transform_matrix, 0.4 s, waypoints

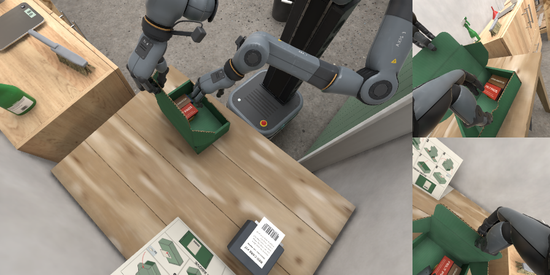R 685 -11 280, -4 0 -100, 100 5 -4, 0, tips 17 38 123, 24 53 124, 6 52 125, -13 51 121. L 543 28 125, 9 -1 -100, -88 47 -9, 52, tips 17 -12 124, 27 -81 125, 6 -81 125, -16 -81 121. Base. Camera 783 318 754, -20 -27 -94, -76 65 -2
right matrix: -0.045 0.998 -0.040 0.685 0.999 0.045 -0.001 -0.011 0.001 -0.040 -0.999 0.280; gripper: 0.000; thumb: 0.017 0.038 0.123; index: 0.024 0.053 0.124; middle: 0.006 0.052 0.125; ring: -0.013 0.051 0.121
left matrix: -0.466 -0.880 0.093 0.543 -0.884 0.467 -0.009 0.028 -0.036 -0.087 -0.996 0.125; gripper: 0.052; thumb: 0.017 -0.012 0.124; index: 0.027 -0.081 0.125; middle: 0.006 -0.081 0.125; ring: -0.016 -0.081 0.121
base: 0.000 0.000 0.000

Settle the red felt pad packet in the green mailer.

right matrix: -0.049 0.998 -0.041 0.685 0.999 0.049 -0.002 -0.011 0.000 -0.041 -0.999 0.280; thumb: 0.019 0.054 0.117; index: 0.024 0.046 0.121; middle: 0.006 0.046 0.122; ring: -0.013 0.049 0.121
left matrix: -0.706 -0.706 0.056 0.554 -0.707 0.707 -0.006 0.025 -0.035 -0.044 -0.998 0.128; ring: -0.016 -0.080 0.121
